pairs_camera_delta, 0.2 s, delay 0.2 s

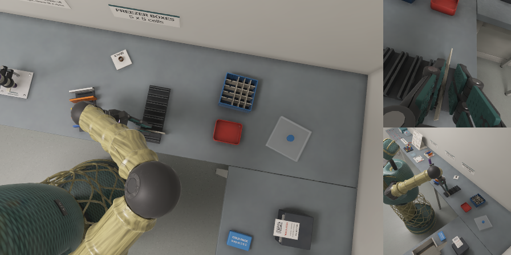R -186 5 1045, 76 22 61, -19 97 -13, 17. Camera 1907, 1 -13 -99

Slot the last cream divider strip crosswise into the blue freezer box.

position x=+0 y=+0 z=+0 rotation rx=+0.5 ry=+0.0 rz=+0.0 grip=-17
